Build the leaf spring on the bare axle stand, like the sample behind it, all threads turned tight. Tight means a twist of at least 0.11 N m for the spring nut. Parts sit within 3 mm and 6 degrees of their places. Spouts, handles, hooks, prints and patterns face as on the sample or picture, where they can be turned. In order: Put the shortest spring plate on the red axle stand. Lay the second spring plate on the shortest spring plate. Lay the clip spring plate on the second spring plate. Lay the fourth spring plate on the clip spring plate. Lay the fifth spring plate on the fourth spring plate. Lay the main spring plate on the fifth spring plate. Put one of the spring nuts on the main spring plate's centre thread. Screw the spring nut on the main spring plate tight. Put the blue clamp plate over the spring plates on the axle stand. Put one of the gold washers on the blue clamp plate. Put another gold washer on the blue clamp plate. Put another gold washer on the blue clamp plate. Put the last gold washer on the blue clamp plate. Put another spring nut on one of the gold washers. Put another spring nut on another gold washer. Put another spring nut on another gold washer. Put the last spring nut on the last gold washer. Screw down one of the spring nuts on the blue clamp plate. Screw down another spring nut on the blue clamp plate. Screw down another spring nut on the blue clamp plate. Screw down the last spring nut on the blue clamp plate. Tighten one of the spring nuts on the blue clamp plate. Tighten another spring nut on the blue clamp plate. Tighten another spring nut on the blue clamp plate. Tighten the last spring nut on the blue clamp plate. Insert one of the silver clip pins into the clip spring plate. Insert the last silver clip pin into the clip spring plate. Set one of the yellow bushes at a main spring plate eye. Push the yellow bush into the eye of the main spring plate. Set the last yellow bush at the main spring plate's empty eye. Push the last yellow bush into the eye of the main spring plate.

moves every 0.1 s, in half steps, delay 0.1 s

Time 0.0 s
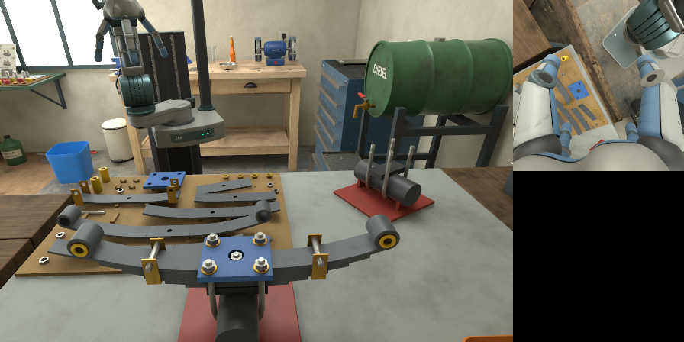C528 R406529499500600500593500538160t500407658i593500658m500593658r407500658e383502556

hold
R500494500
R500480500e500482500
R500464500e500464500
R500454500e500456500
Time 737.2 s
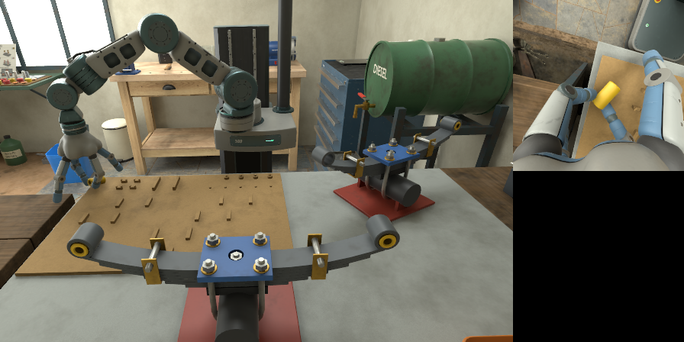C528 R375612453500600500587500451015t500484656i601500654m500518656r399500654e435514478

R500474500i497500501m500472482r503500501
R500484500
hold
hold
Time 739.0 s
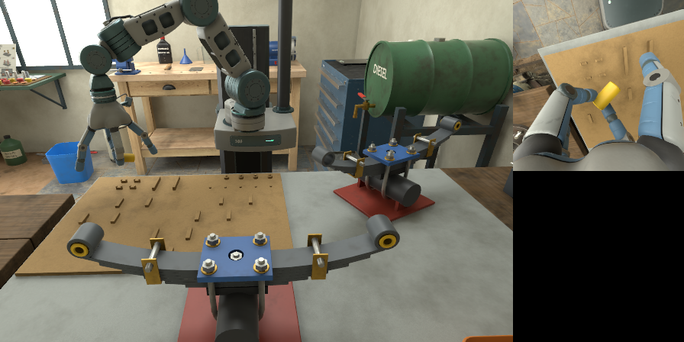C528 R408590448501600496548496413014t500485656i597500655m500518656r403500656e467496484

R597476485500536496500
R600478486500538496500
R600478486500538496500
R598476487500538496500
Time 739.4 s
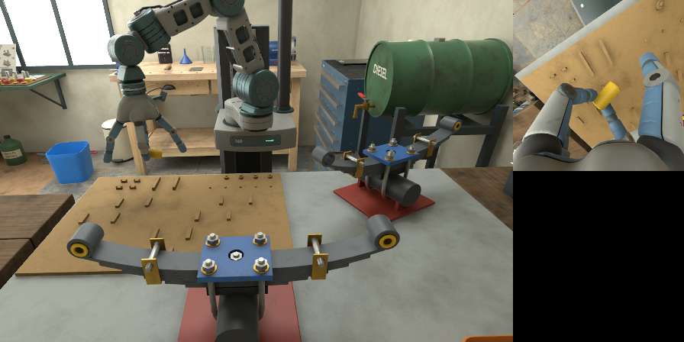C528 R426585445502600495526495403014t500485656i597500655m500518656r403500656e479493487

R598476487498538494500
R598478487498538494500
R597478485500538496500
R599476484500536496500
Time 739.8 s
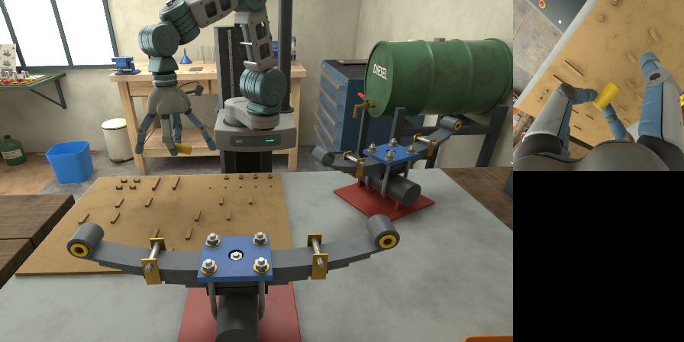C528 R450580441503600493493493400014t500485656i597500655m500518656r403500656e497490495

R600476486498536494500
R598478487498538494500
R598478487498538494500
R600478486498538494500
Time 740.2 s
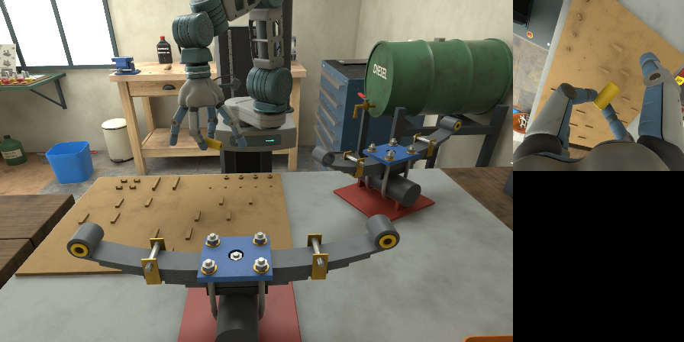C528 R469576439504600491469493405014t500485656i597500655m500518656r403500656e506489501

R598476487500538493500
R597476485500538493500
R597478485498538494500m500456462
R600478486500538493500e530502517
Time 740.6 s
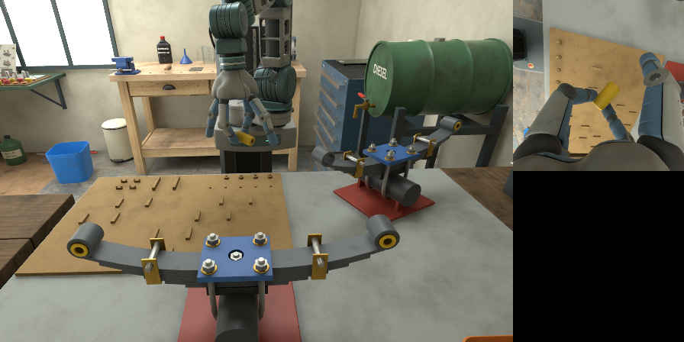C528 R491570435505599490444494418014t500485656i597500655m500518656r403500656e513489507

R600478486500538493500
R597478485500538493500
R596482483498536494500
R593492483498534494500
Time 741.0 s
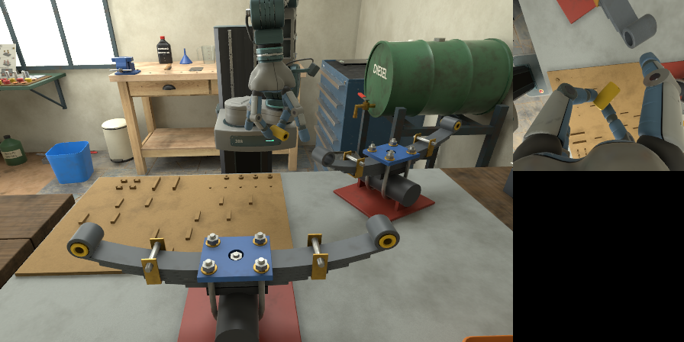C528 R512566432506599488423497437014t500485656i597500655m500518656r403500656e519489510

R576514482500526496500
R549532480500516496500
R524532485500508496500
R507520493
